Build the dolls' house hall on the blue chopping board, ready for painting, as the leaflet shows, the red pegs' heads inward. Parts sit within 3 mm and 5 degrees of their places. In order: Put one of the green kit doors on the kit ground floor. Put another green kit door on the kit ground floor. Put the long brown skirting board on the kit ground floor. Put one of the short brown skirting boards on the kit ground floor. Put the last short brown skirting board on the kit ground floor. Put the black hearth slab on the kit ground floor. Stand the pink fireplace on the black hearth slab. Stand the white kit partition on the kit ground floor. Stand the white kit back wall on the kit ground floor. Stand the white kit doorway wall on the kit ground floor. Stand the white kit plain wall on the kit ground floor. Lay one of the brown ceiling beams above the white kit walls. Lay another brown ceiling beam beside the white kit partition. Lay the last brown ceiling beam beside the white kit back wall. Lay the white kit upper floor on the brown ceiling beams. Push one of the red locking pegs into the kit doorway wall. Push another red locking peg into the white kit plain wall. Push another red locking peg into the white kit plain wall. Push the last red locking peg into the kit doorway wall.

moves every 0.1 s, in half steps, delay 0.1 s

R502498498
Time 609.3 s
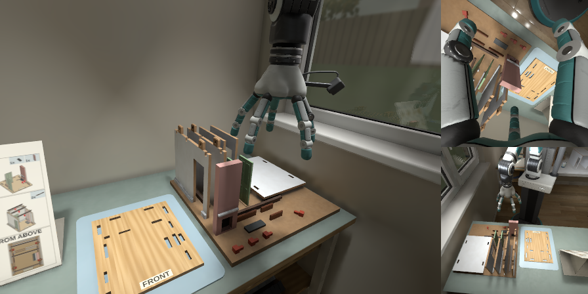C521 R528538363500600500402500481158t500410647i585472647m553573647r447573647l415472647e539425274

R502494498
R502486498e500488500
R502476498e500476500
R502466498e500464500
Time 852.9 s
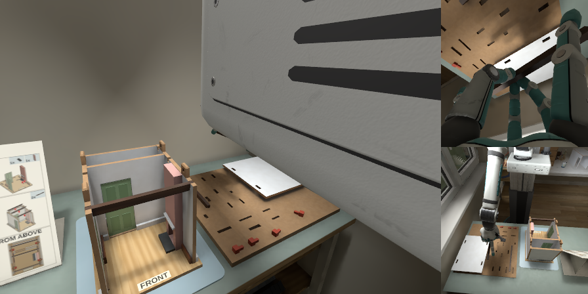C521 R512555426513599509576484563006t500489646i595469643m506509646r494509645l411470645e528417351

R431452422490458500500
R421474412490450500500
R412486406489446502500
R408492403489442502500
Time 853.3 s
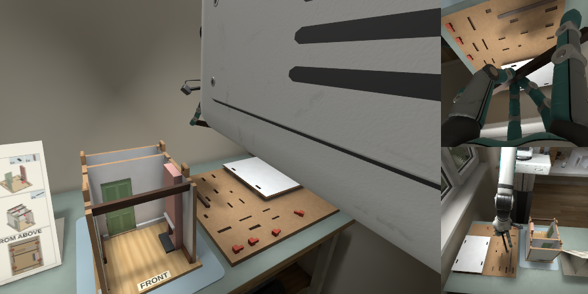C521 R496546408510599507550489586006t500489646i595469643m506509646r494509645l411470645e521408341

R406496405491438502500
R406496407491434504500m490480485r510482487
R403494410491428506500
R403496419491424506500
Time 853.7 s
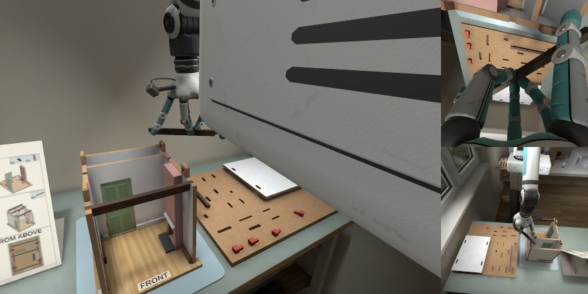C521 R478545390507600505512495599006t500489646i595469643m506509646r494509645l411470645e514405334

R412506428493428507500
R426518441493438505500
R447534459495454505500
R466544473497472504500
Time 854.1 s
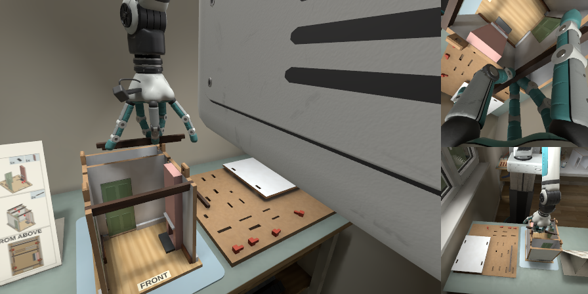C521 R457547373501600501456500590006t500489646i595469643m506509646r494509645l411470645e504408327

R486544487499486504500
R499534496
R504518499
hold
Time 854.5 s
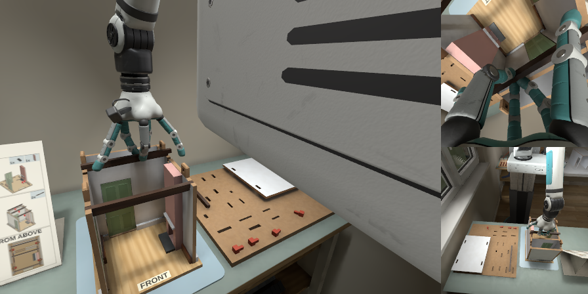C521 R453556370500600500447500585006t500489646i595469643m506509646r494509645l411470645e501412329

Rr509482487
hold
R502498500
hold
hold
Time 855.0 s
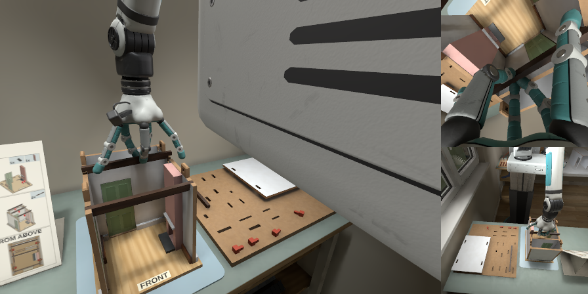C521 R453556370499600500447500585006t500489646i595469643m506509646r494509645l411470645e500413329

R502500500498502502500
R502500502
Rt500524482m491480484r508482487
hold
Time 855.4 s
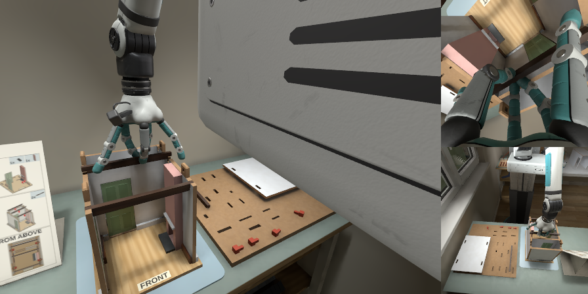C521 R453557371499600499448500586006t500489646i595469643m506509646r494509645l411470645e500413329

hold
hold
hold
R504498499
hold
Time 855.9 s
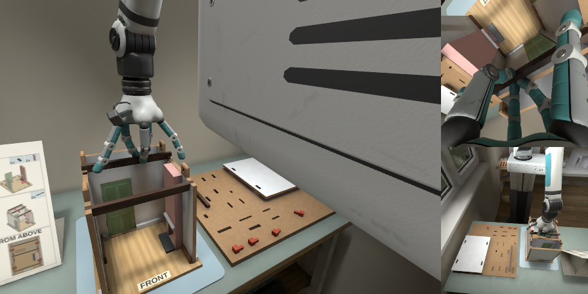C521 R453557371499600499448500586006t500489646i595469643m506509645r493509645l411470645e500413329

Rm492480486r508482488
hold
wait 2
R502498498498498498500
hold
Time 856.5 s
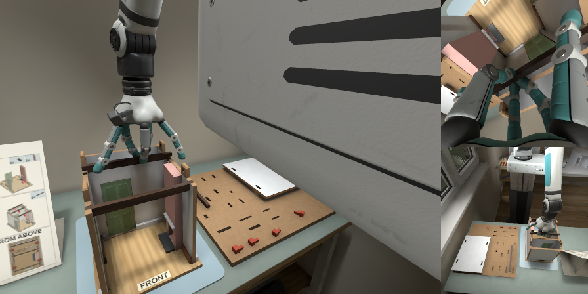C521 R453557371499600499448500585006t500489646i595469643m506509645r494509645l411470645e500413330

R502498498500500500500
hold
hold
R504500501
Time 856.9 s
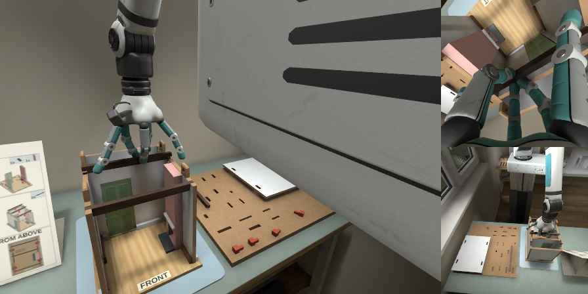C521 R453557371500600499448501585006t500489646i595469643m506509645r494509645l411470645e500413330

R504504501
R502506498
R502504498
hold
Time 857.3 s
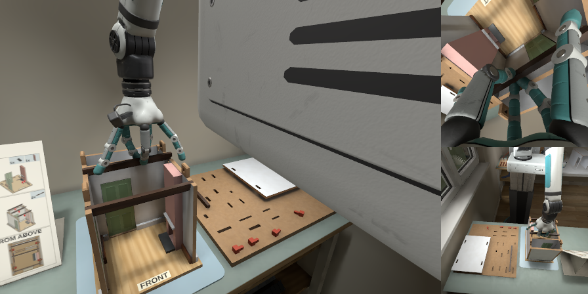C521 R453558371500600499448501585006t500489646i595469643m506509646r494509645l411470645e500414330

R504502499
hold
R502504498
R502504500
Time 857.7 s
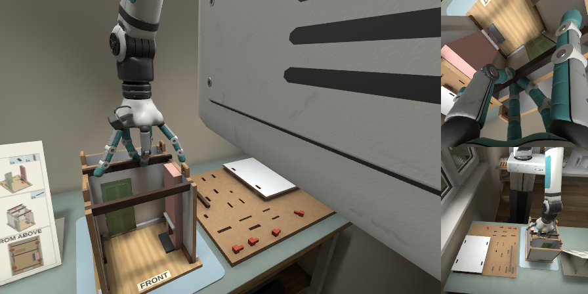C521 R453559371500600499448501585006t500489646i595469643m506509646r494509645l411470645e500415330

R502506498
R502504498
hold
hold
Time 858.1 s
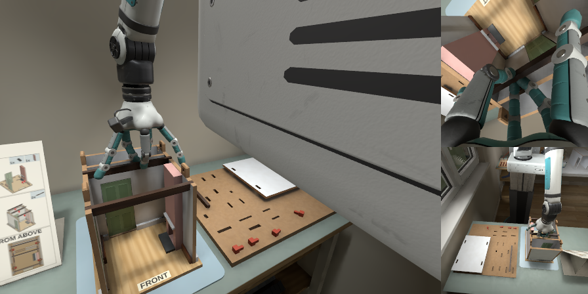C521 R453560371500600499448501585006t500489646i595469643m506509646r494509645l411470645e499416331

hold
Rt500513492i502499499m496489494r504490495
Rt500499500i501500500m500499500r500499500
Rm500501500r500500499
Rr500501499
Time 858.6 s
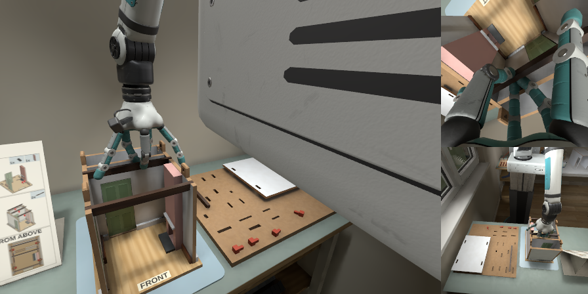C521 R453560371500600499448501585008t500488646i596469643m507509646r493509646l411470645e499416331

R504498499t500501499m500501499r499501499
Rt500500499i502499499m501501499r499501500l498500499
Rt500498499i504498497m502502499r499501500l496499498
hold
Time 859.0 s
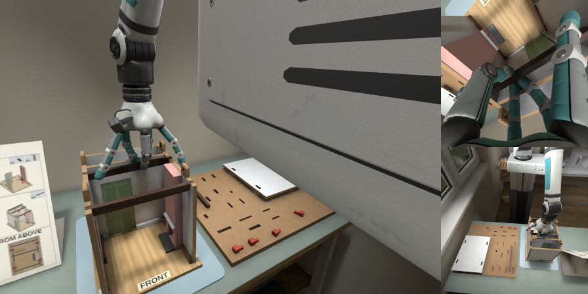C521 R453560371500600499448501585012t500486646i595469643m508511646r492511646l410470644e499416331

Rt500499500i503499498m501501500
Ri508498494m501501501r499501501l491497495
Rt500499501i510497492l488496493
Ri509497493r499501501l488496492
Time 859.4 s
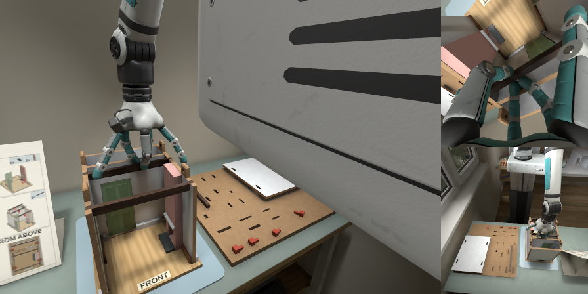C521 R453560371500600499448501585015t500485646i601467639m509513646r491512646l403468641e499416331

Ri509497493l489497492
Ri506498495l491497493
hold
hold
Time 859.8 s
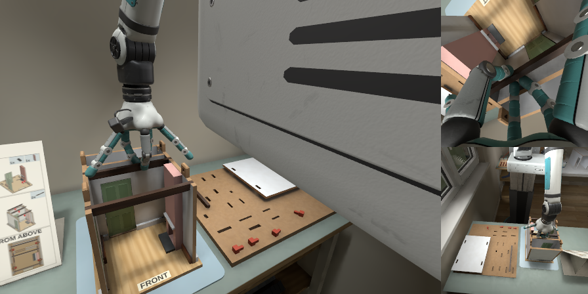C521 R453560371500600499448501585016t500484646i611464631m509513646r491513647l390464632e499416331

R502484500i501500499l499500499
R504468501
R506450503500504500500
R507442507500508500500i502499498l498499498
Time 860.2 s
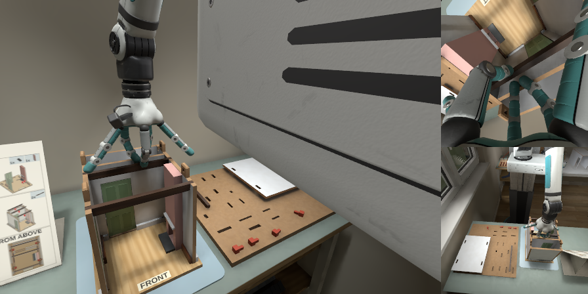C521 R453556371500600499448501585016t500484647i611464631m509513646r491513647l389464631e501412329

R511454518500516500500
R518474526500522500500
R523486529500530500500i501500499l499500499
R530492524500534500500
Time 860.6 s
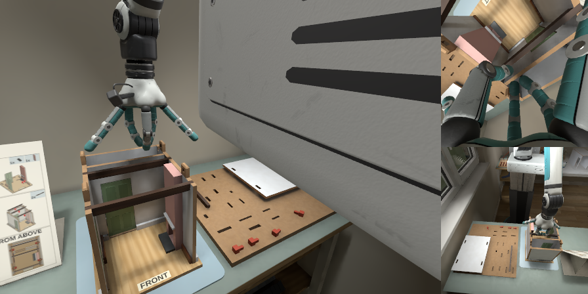C521 R455548374499600499458501591016t500484647i613463629m509513646r491513647l387463629e504409329

R526502515500526500500
R519510508500514500500i501499499
R510508502500506500500l498499498
hold
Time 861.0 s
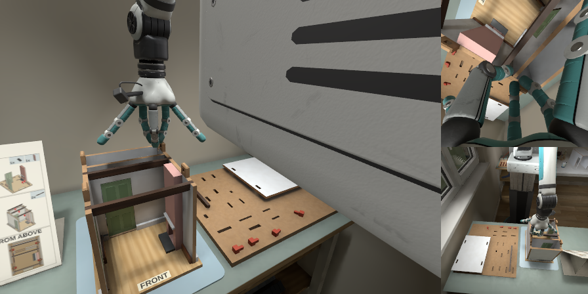C521 R460549379499600499476501597016t500484647i612464630m509513646r491513647l389464631e507409331

hold
Rt500499500m501501501r499501500
Rt500489504m507509504r493509504
Rt500466508m520528508r480528508
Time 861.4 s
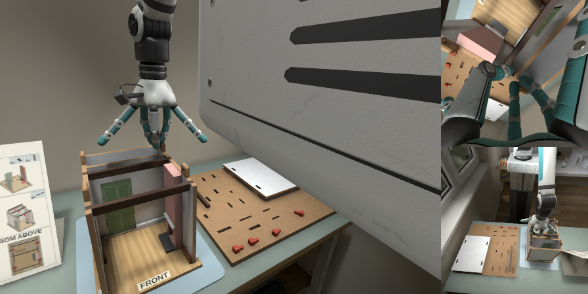C521 R460549378499600499476501597018t500483647i613463629m510514647r490513647l387463629e507409331

Rt500450505m530541505r468545504
Rt500445497m535548496r466547497
Rt500459493m525535493r475534493
Rt500476493m515520493r486519493
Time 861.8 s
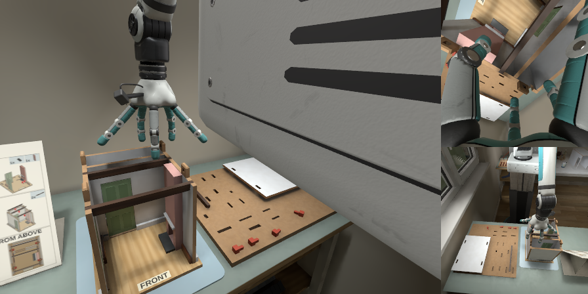C521 R460549379499600499476501597145t500418650i613463629m547565650r453565650l387463629e506409331

hold
hold
hold
R504484501t500507500m499499500r501499500
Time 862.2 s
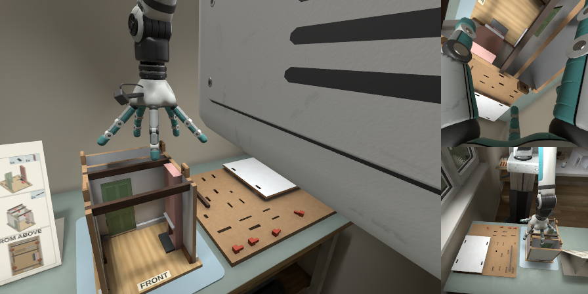C521 R460549379499600499476501597158t500409646i613463629m553572647r447572647l387463629e506409331

R506472503500502500500t500512500m497496500r503496500
R516472513500512500500t500513500m495493500r505493500
R531480530500524500500t500510500m494492500r506492500
R550492556500540500500t500507500m494492500r506492500
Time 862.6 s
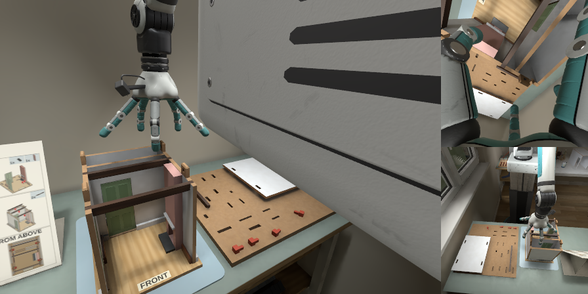C521 R463544382499600499485501599142t500423647i613463629m547565647r453565647l387463629e510406331

R566500573500556498500t500505500m494492500r506492500
R573514579500570498500t500504500m493491500r506491500
R569528574502576500500t500505500m493491500r507491500
R558540562502576500500t500506500m493491500r507491500
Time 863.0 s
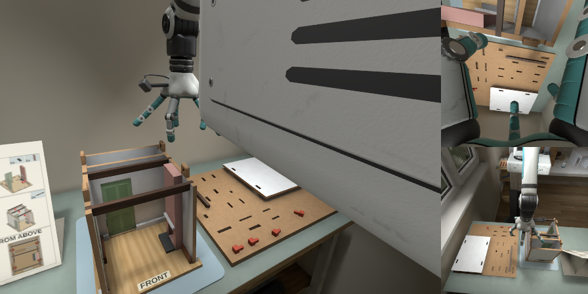C521 R477548399499600499534501594121t500430647i613463629m539554647r460555647l387463629e516411340

R544546549502572498500t500507500m493491500r507491500
R534560535500560498500t500507500m493491500r507491500
R528576526500550500500t500507500m493491500r507491500
R521600520502540500500t500508500m493491500r507491500
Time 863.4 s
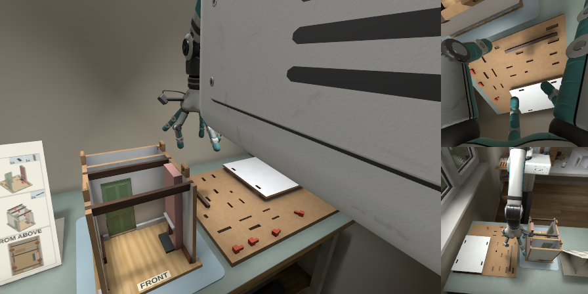C521 R484559407500600499570501571100t500438647i613463629m532545647r468545647l387463629e517418347

R517618515502530500500t500508500m493490498r507490498
R512628510502520500500t500509500m493490494r507490494
R507628505502512500500t500509500m494490490r506490490
R504616501502506500500t500510499m494491488r506491488
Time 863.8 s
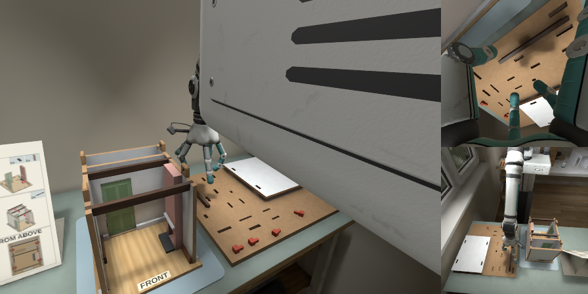C521 R487585410500600499584500555072t500448647i613463629m523533643r477533643l387463629e516437356

R504598501t500511495m494492492r506492492
R502572498t500511491m494492496r506492496
R502546498t500511489m494492499r506492499
R500520500t500510491m494492499r506491499
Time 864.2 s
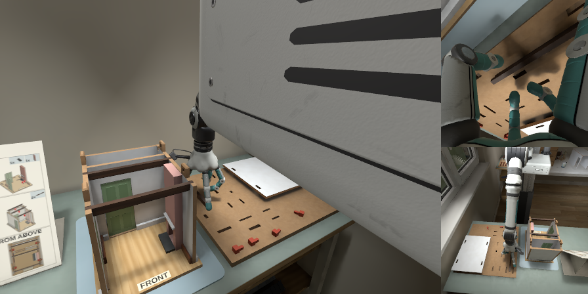C521 R487605410500600499585500553046t500463640i613463629m516522633r484522633l387463629e514457359

Rt500510495m497495500r503495500
Rt500508498m497496500r503496500
Rt500506500
R502498498t500505500
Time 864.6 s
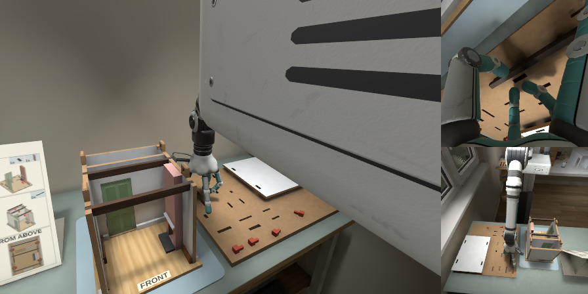C521 R487606411500600500585500553027t500474633i613463629m511516633r488516633l387463629e514460359

Rt500506500
Rt500506500
R502504498t500502499i499501501m499498499r502498499l501500501
R502514498t500503497i497501503m497496497r503496497l503501503
